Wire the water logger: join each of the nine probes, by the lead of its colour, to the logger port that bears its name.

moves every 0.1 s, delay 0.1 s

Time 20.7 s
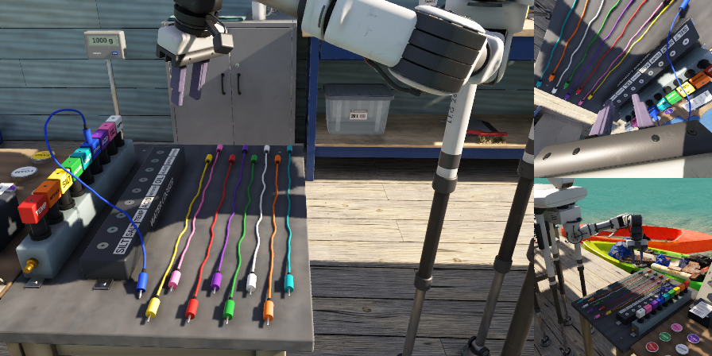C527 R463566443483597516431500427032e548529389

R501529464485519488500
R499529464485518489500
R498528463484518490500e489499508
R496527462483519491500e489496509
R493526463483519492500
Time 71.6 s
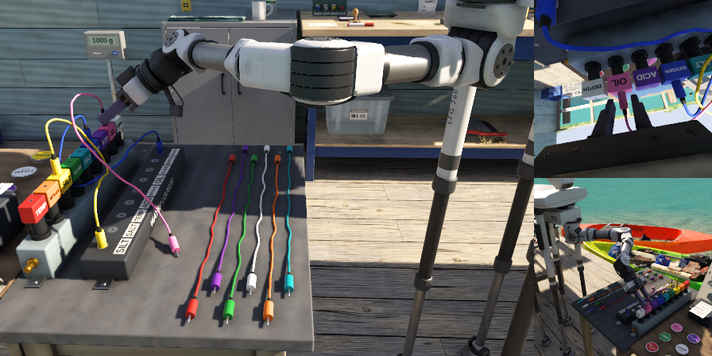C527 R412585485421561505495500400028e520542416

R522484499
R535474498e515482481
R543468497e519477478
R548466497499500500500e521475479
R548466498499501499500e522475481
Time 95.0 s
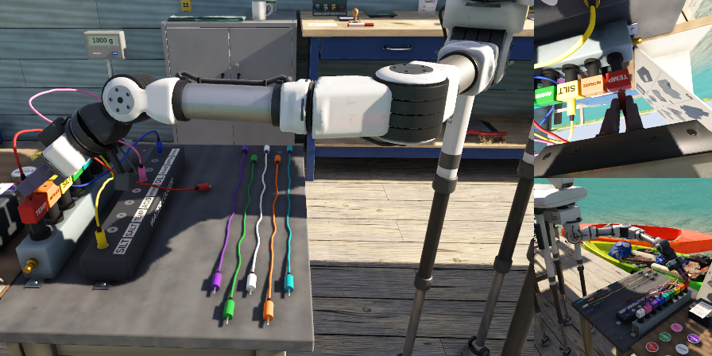C527 R407583404420559505494500400012e544546389

hold
R499507499500499498500
R499512499
R499515499499500497500
R499518499
R499518499500500496500
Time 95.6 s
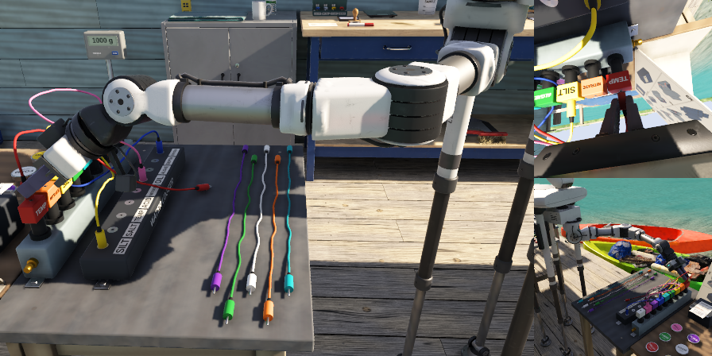C527 R407584404420560504494500400012e544547390

R499518499
hold
hold
R499510499
R499505499500500499500
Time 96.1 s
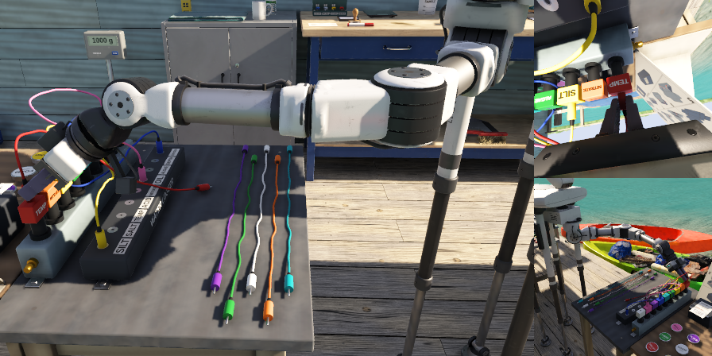C527 R407585404421561505494500400012e544547390

R499502499
R499499499500499500500
hold
hold
R499499499499500500516
hold
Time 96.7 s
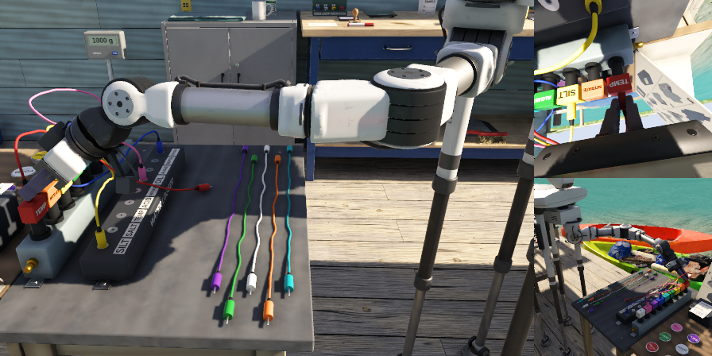C527 R407585404421561504495500400012e544547390

hold
R499499499500500501500
hold
hold
R502499500
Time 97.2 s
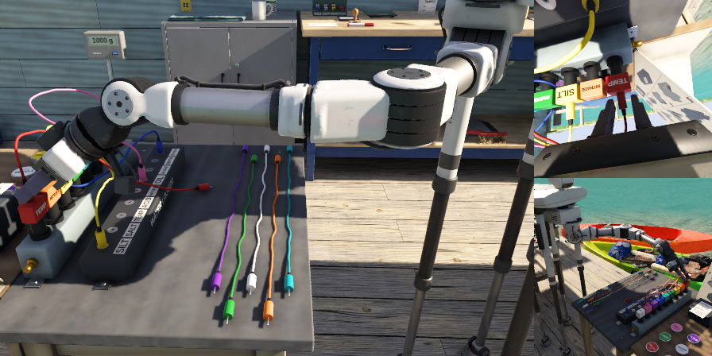C527 R407585403420560504495500400028e544547390

R510493500
R521485499e518486488
R533476498
R542470498
R546466498500500499500
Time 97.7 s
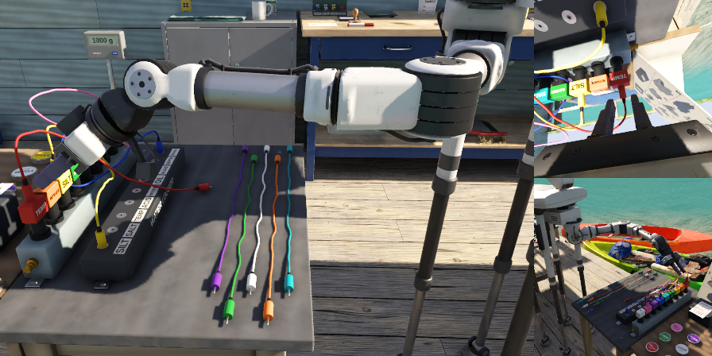C527 R420575403420560504495500400028e556541383

R546466498500500498500e542476485
R546468498500497495500e535470491
R545470498500493491500e529465497
R543473498500489485500e518460504
R541477499501486481504
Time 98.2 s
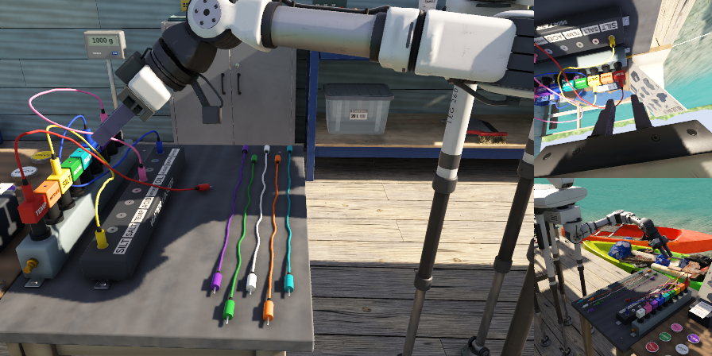C527 R444558401428570497505500400028e573524379

R537484503503485479500e497473509
R532494509504484478500e487485509
R525506516505484479500e476497509
R518515522506484479500e470502510
R512525528507484479500
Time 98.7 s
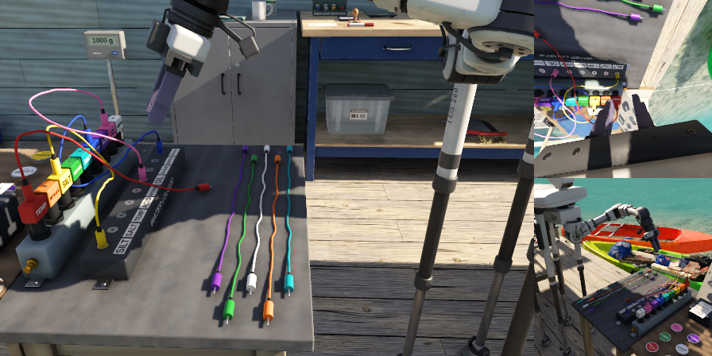C527 R460557407462592487533501406032e566517384

R508532532508484480500
R506536534509484481500
R505536535511484482500
R505535537512484483500e471518512
R505535537512484484500e473520512
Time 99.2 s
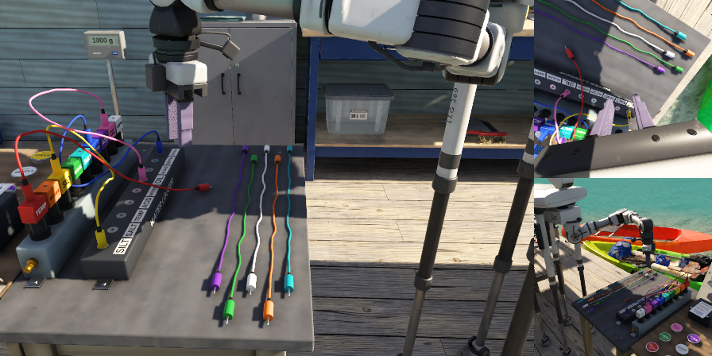C527 R464576426499600500560500420032e548523391

R504534537513485485500e476525510
R503533538515485485500e478530509
R502532539516484486500e481533508
R502531540516484487500e487533506
R501529541517485489500e490533505
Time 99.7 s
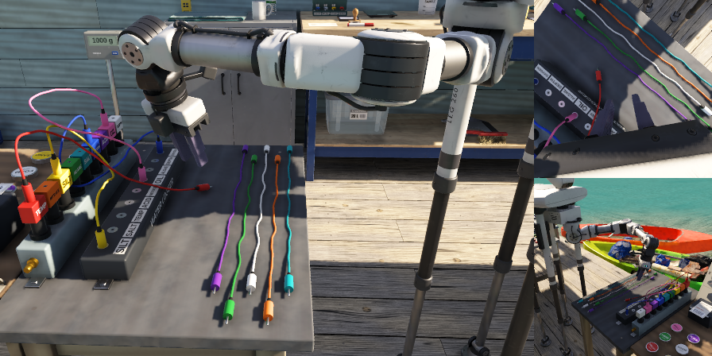C527 R466594447523593530580500441032e537539396

R501527540517486490500
R500525532514488493500
R499523522510491495500
R500519512
R500513505502499499500
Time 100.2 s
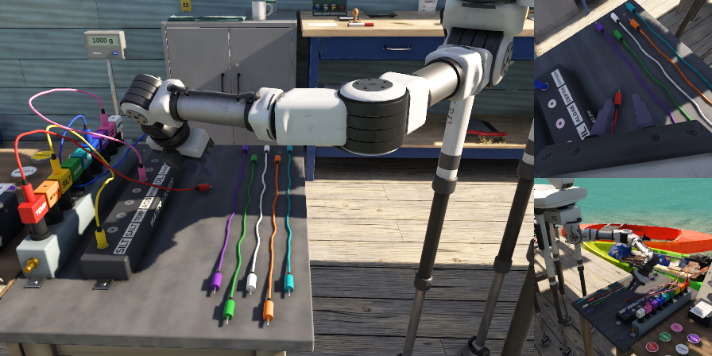C527 R466607462526580554590500457032e535554397

R500506501
hold
hold
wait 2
R497506504500503500500
R495511508500506500500
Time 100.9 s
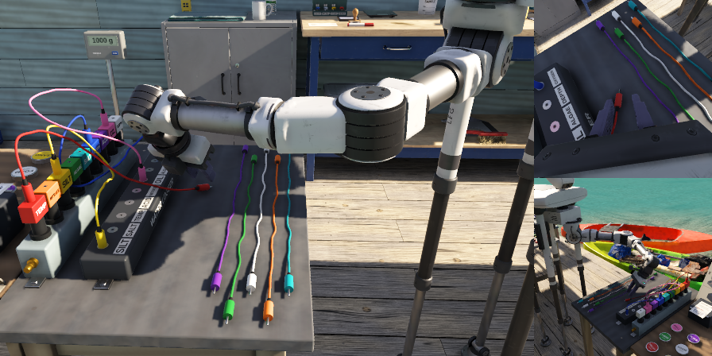C527 R466609462526580554590500456032e534556398

R495514509500506500500
R496514507500504501500
R498511504500503501500
R499508501500501500500e498501503
Re499498501
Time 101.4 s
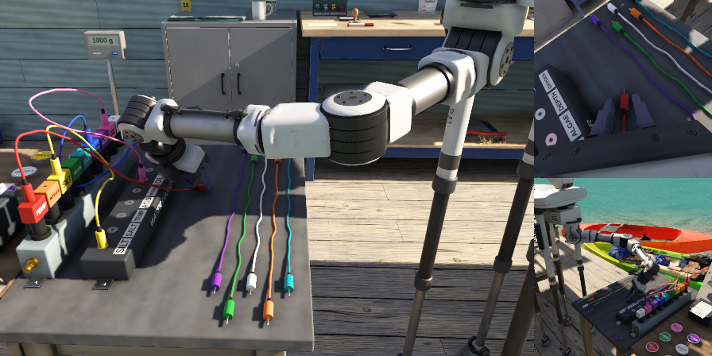C527 R464616466531580552586500449032e530559403

hold
hold
R500500500500500500480
hold
hold
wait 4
